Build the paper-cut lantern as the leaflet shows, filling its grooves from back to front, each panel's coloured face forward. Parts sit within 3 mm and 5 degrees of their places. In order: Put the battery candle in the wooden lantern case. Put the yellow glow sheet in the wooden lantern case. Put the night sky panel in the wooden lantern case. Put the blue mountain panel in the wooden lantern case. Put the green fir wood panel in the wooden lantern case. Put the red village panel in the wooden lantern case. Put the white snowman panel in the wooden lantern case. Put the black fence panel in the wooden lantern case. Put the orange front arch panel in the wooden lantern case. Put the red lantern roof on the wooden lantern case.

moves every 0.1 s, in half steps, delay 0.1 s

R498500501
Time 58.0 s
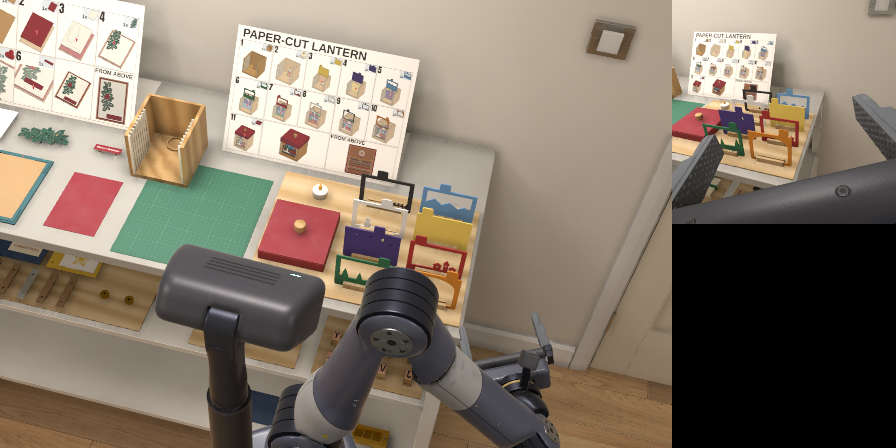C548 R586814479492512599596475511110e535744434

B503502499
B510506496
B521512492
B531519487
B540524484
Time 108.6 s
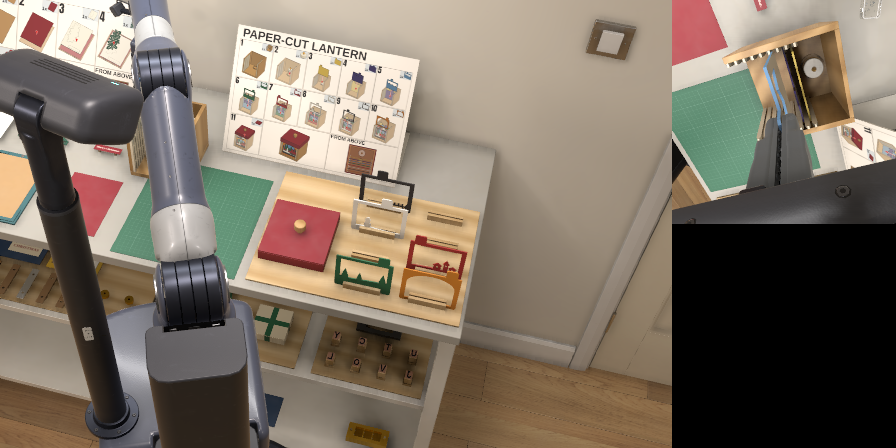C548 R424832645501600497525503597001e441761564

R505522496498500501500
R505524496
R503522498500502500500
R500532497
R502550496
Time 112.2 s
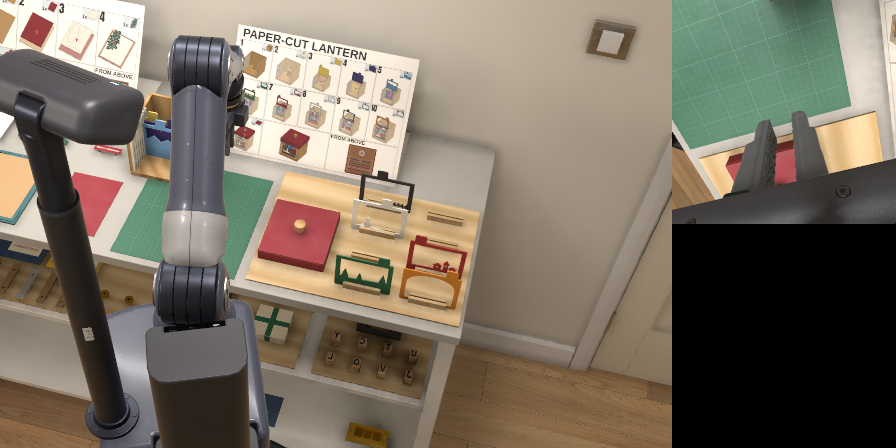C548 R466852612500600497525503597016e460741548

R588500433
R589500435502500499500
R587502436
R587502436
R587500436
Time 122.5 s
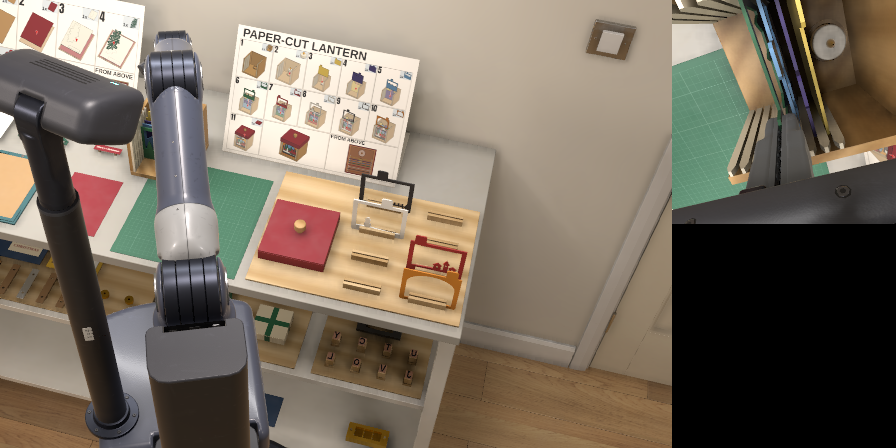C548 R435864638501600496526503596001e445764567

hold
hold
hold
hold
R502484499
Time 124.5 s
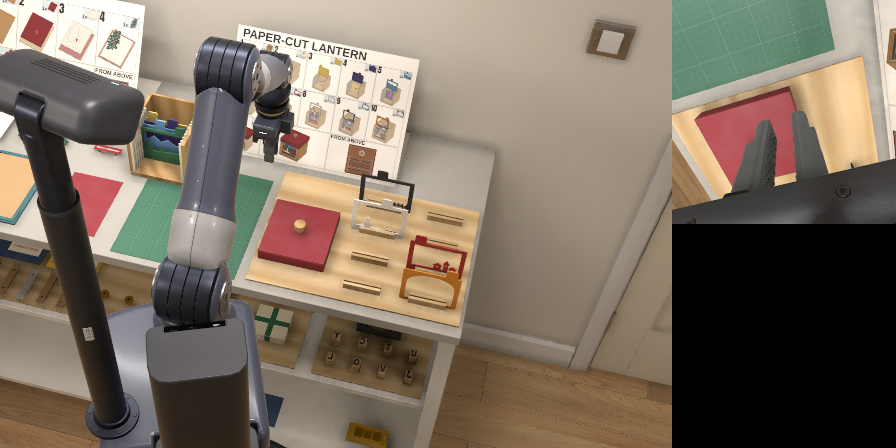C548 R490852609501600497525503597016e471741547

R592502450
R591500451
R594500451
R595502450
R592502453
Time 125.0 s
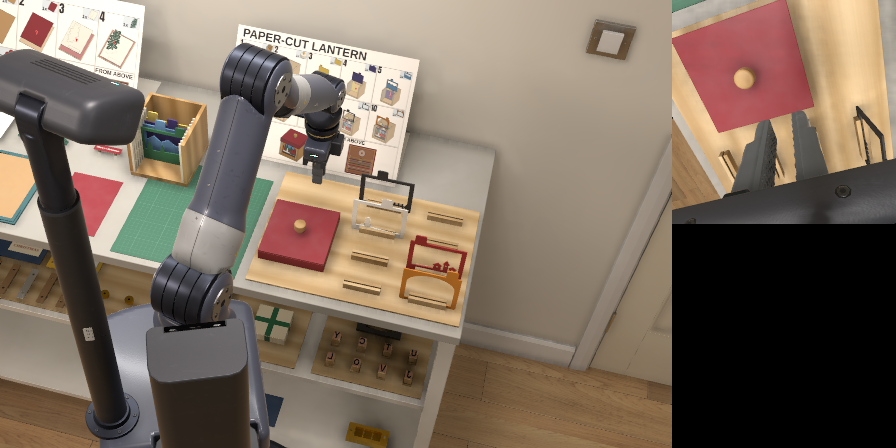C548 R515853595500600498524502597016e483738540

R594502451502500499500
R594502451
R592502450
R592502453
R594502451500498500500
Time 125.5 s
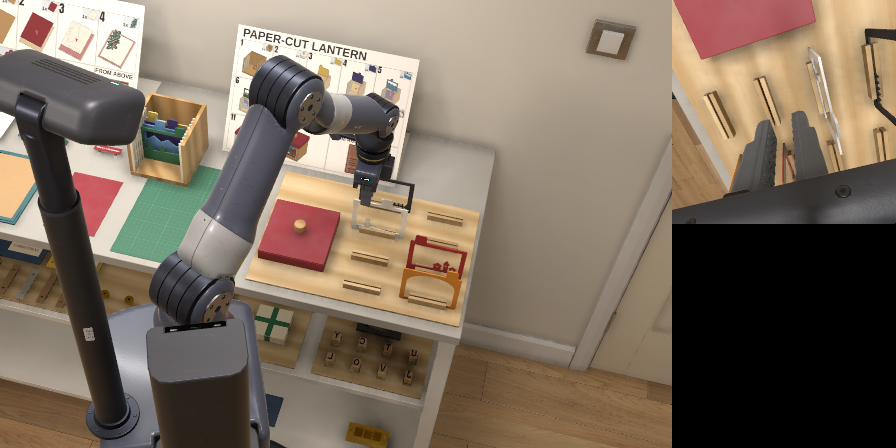C548 R540854581500600499524501597016e495740534

R591506451
R591510451
R579512458500500497500
R560510470
R535506481
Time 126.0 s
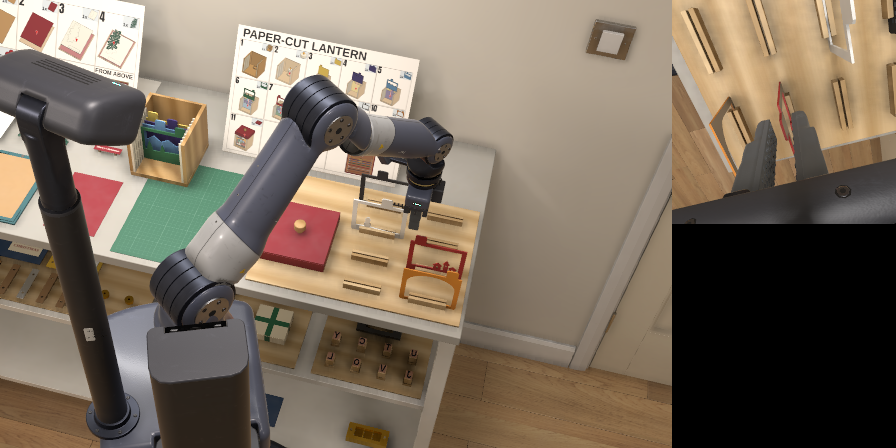C548 R563856568500600499523501597016e508745529

R514502492
hold
hold
hold
hold
hold
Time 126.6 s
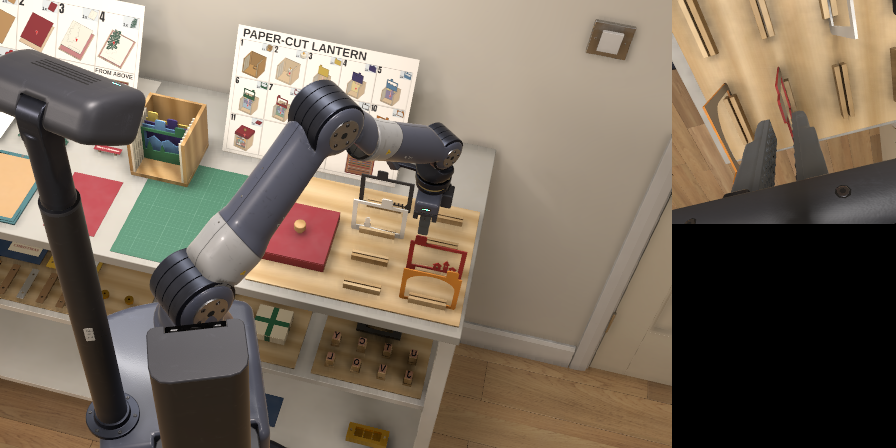C548 R566857566500600499523501597016e510747528

R494498499
hold
R497500500
hold
hold
R499516498
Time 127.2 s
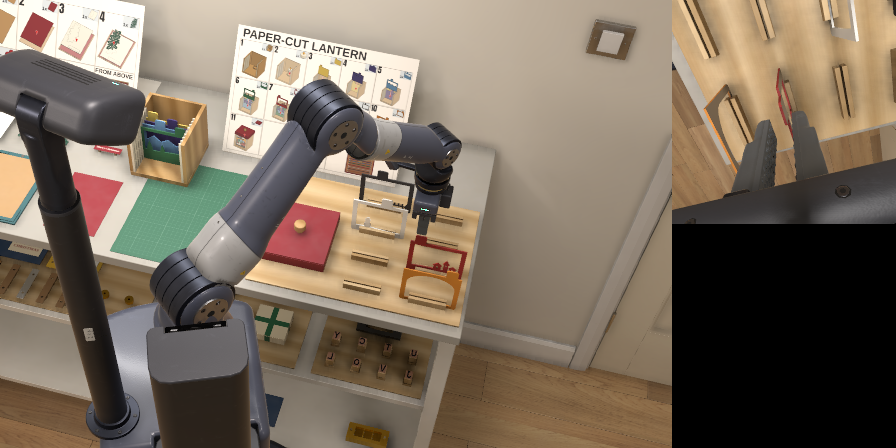C548 R566857566500600499523501597016e510746528

R499534496
R500536497
R499528498
R499522498
R499518498
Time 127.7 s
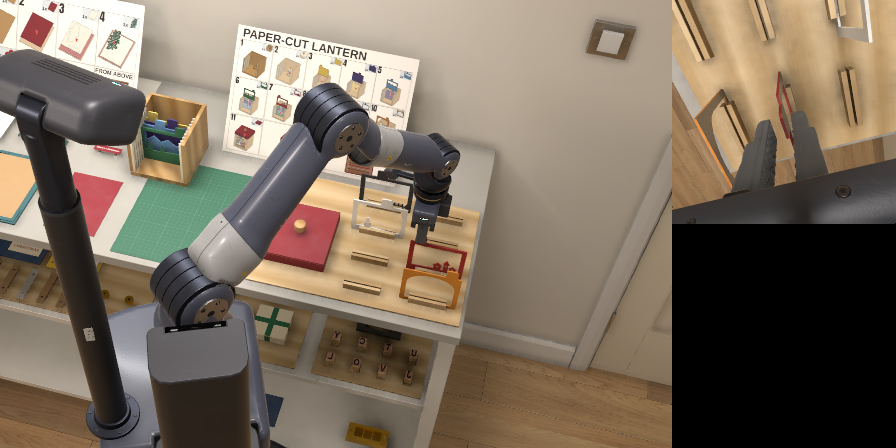C548 R566864566500600499523501597016e513750530

R500512500
hold
hold
R497498500500500500484
hold
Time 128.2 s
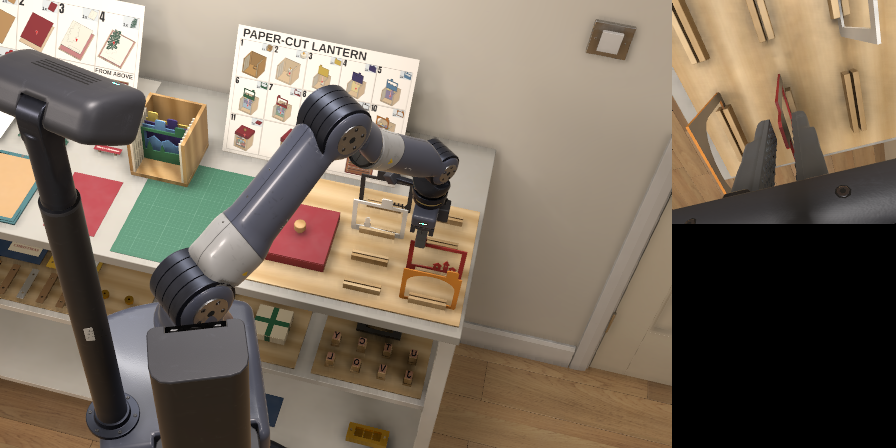C548 R566867566500600499523501597016e514751531

R499498498
hold
hold
hold
R496472501
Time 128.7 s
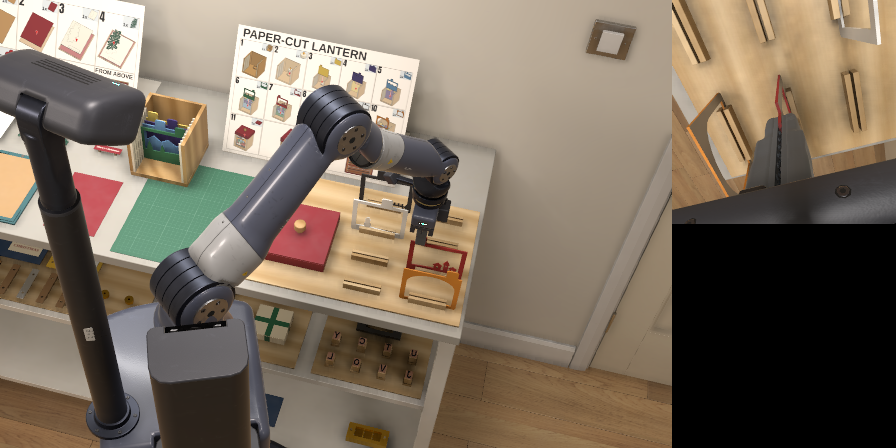C548 R566867566500600499523501597001e514751531

R488446504
R462432516
R436430528
R421432535
R417434536
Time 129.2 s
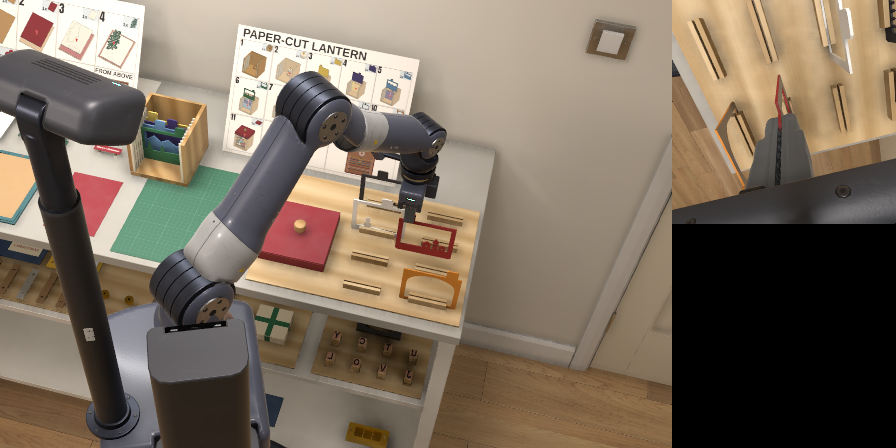C548 R557852571501600499523501597001e505743529

R415440537
R412444539
R409450542500500503500
R406458541
R406466541
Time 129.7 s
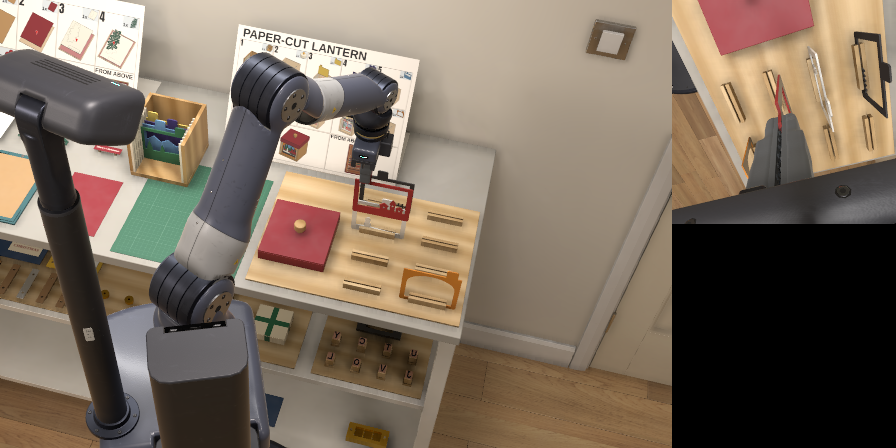C548 R533837583500600498523501597001e488733527

R403472544
R401480545498500501500
R398486545
R401492545
R401496545
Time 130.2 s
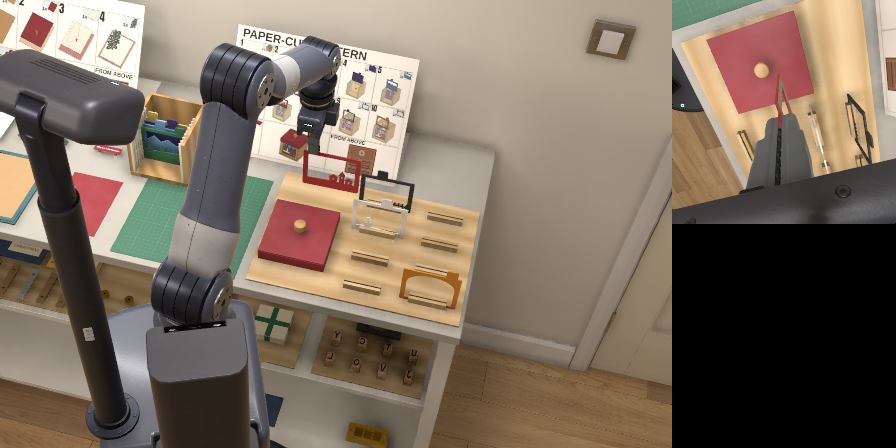C548 R507831596501600498524502597001e476730529

R401498545
R401498545500502500500
R401500545
R401500545500500503500
R400498543
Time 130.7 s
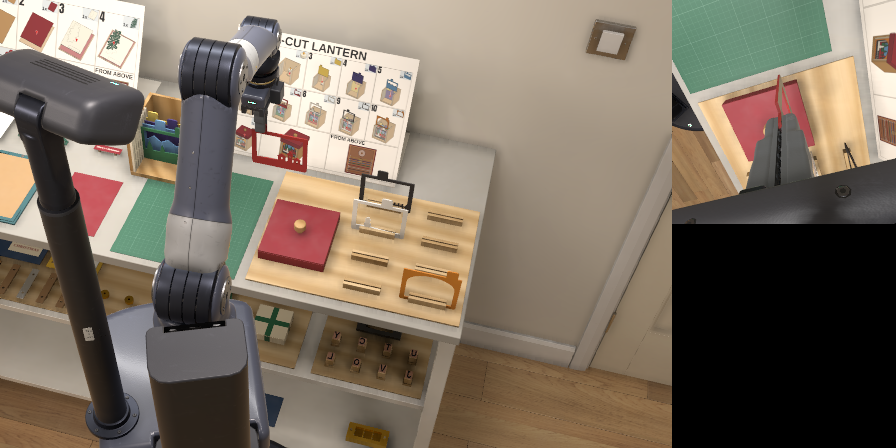C548 R479830610501600497525502597001e466732536

R398498545
R401498545500500500500
R401498545
R401498545498500501500
R403498544
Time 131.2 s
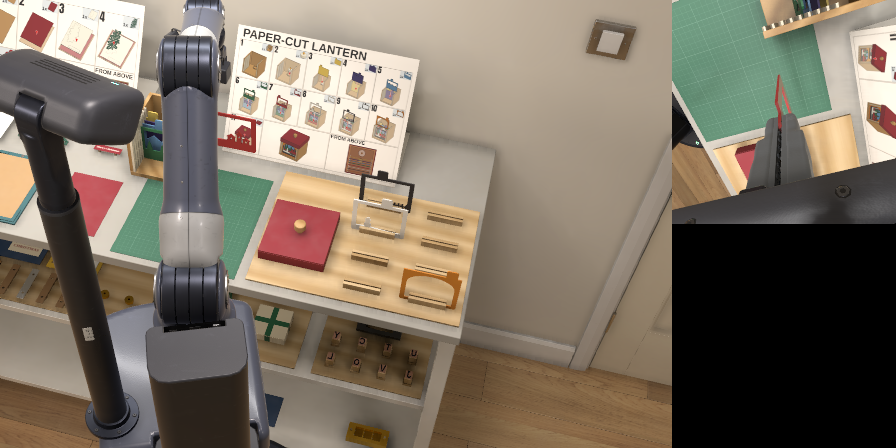C548 R452830623501600497525503597001e456738545

R400498546
R400498546
R401502545
R406506541
R423508534500500500500
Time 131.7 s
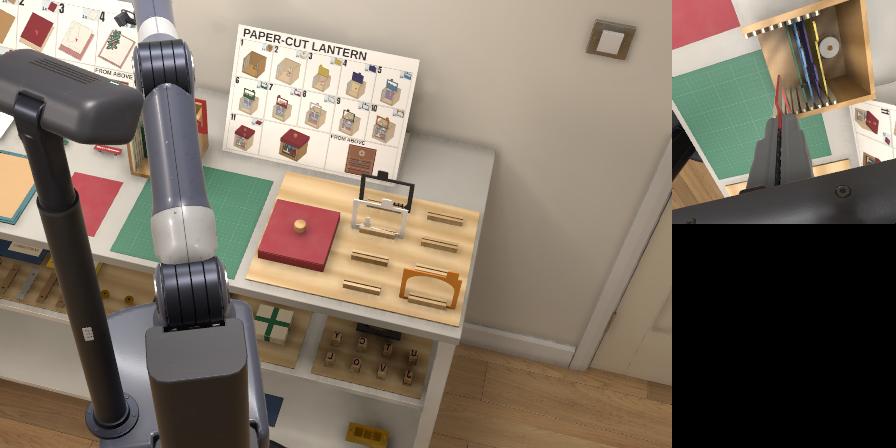C548 R425831637501600496525503597001e443750557

R447506523
R474502512
R494500502
hold
hold
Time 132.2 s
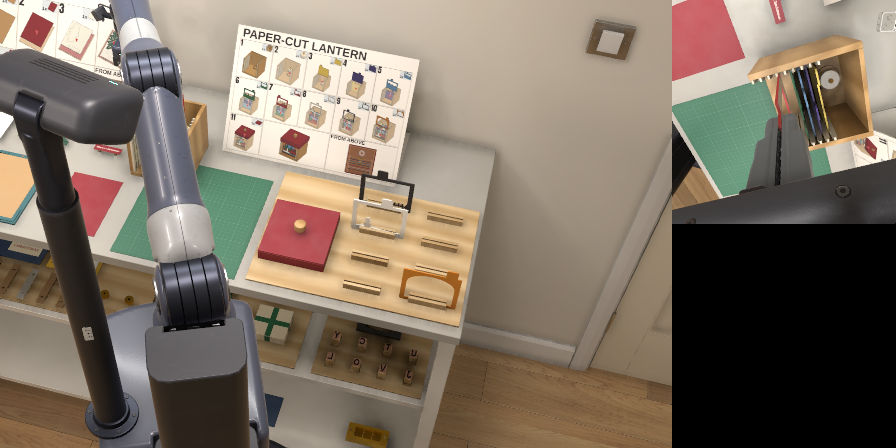C548 R415832642502600496525503597001e437760563

hold
hold
R504498499
R506498498
hold
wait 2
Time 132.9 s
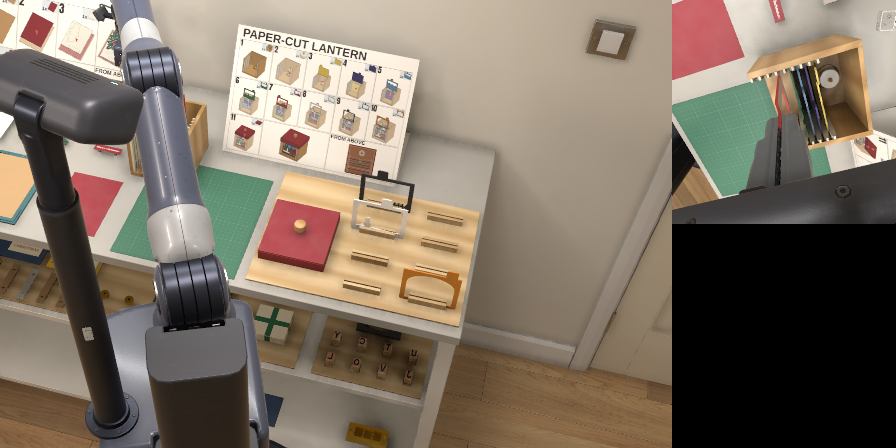C548 R416832642501600496525503597001e437760563

R502508499500502500500
R502520499
R502524499501502502500
R502524499
R502532496
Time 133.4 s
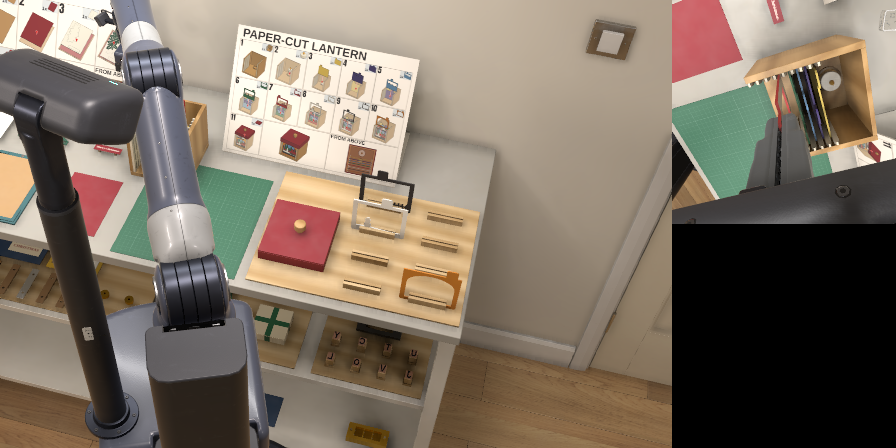C548 R416837642501600497526503596001e437760563

R502546496
R502560496
R500566497
R500570497
R502568496
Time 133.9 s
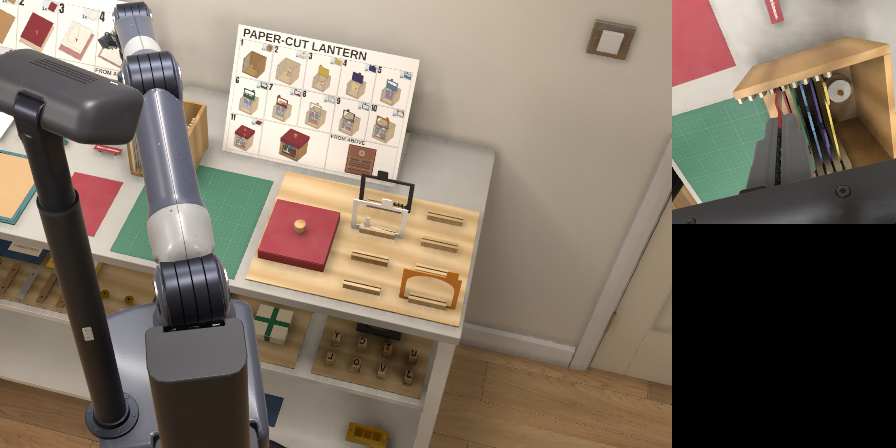C548 R416852641501600497526503596001e436764565

R502554496
R500536497
R500526497
R502518499
R503508498
